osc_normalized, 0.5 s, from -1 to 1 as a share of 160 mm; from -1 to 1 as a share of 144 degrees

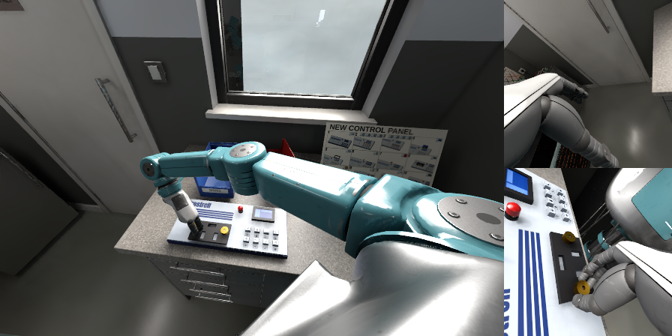R 454 -75 57, 0 0 -100, -100 -3 0, 20, tips 15 29 124, 24 65 126, 6 63 125. L 419 321 352, 0 0 -100, -100 0 0, 96, tips 15 12 123, 21 -106 124, 4 -106 125. Base. Head -37 41. Camera 104 -50 565, 60 -45 -66, -60 -80 0

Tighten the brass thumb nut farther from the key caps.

[-0.002, -0.003, -0.005, -0.002, 0.000, -0.377, 0.97, 0.007, 0.048, -0.009, -0.003, -0.031, -0.004, -0.006, -0.028, -0.008, 0.000, 0.000, 0.000, 0.000, 0.000, 0.000, -1.00, 0.000, 0.000, 0.000, 0.000, 0.000, 0.000, 0.000, 0.000, 0.000, 0.000, 0.000, 0.000, 0.000, 0.000]
